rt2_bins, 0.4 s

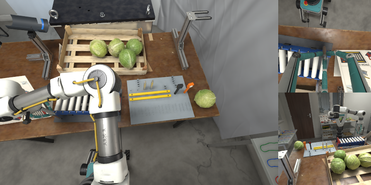R 416 212 130, 1 2 -100, 30 95 3, 9, tips 0 -12 197, 9 6 198, -9 5 198. Base. Camera 227 -263 868, 41 -2 -91, 3 -100 3

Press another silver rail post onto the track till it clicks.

0 128 128 123 128 128 128 216 128 126 129 128 128 128 129 128 127 128 128 128
